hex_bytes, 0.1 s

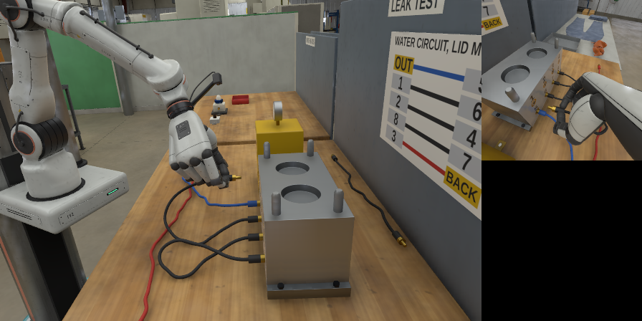R -56 353 715, 44 89 13, 0 15 -99, 0, tips 25 50 154, 26 79 156, 9 64 89, -14 61 79, -31 60 72. Base. Camera 464, -2 38 92, 100 6 0

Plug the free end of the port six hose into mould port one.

8307FE82D800800800FFF800800800800800800800800800800800800800800800800800800
